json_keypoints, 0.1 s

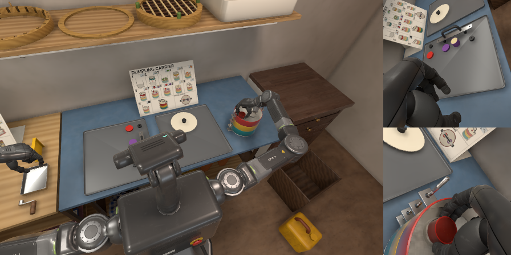R 450 -584 134, 1 0 -100, 89 45 1, 35, tips 15 20 124, 24 70 126, 6 70 125, -10 42 56, -22 41 51. L 368 445 272, 0 0 -100, -34 94 0, 18, tips 15 -23 124, 15 -70 125, 6 -44 74, -10 -40 66, -22 -40 59. Base. Camera -168 30 985, 57 -26 -78, -36 -93 5
{"right": {"points": [449.5, -583.9, 254.1, 425.7, -596.5, 134.0, 475.1, -571.8, 134.3], "thumb": [15.0, 19.6, 124.4], "index": [23.9, 69.9, 125.7], "middle": [6.2, 69.7, 125.4], "ring": [-9.9, 41.8, 56.2], "little": [-21.6, 41.5, 51.1]}, "left": {"points": [368.1, 444.5, 391.8, 361.8, 462.8, 271.8, 374.8, 426.6, 271.8], "thumb": [15.0, -23.5, 124.1], "index": [14.9, -70.1, 124.9], "middle": [6.4, -43.7, 74.3], "ring": [-9.5, -39.9, 65.7], "little": [-21.5, -39.5, 59.2]}, "base": [0.0, 0.0, 0.000]}

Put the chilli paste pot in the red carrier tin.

{"right": {"points": [449.5, -583.9, 254.0, 423.2, -597.8, 133.8, 477.5, -570.5, 134.2], "thumb": [15.2, 16.3, 124.5], "index": [23.9, 73.4, 125.9], "middle": [6.4, 73.2, 125.6], "ring": [-10.4, 41.3, 56.8], "little": [-20.9, 40.6, 51.8]}, "left": {"points": [368.2, 444.7, 391.8, 361.8, 462.6, 271.8, 374.8, 426.7, 271.9], "thumb": [15.0, -22.9, 124.8], "index": [14.8, -69.7, 124.8], "middle": [6.3, -43.0, 73.6], "ring": [-9.5, -39.8, 65.7], "little": [-21.2, -39.6, 58.7]}, "base": [0.0, -0.2, 0.000]}
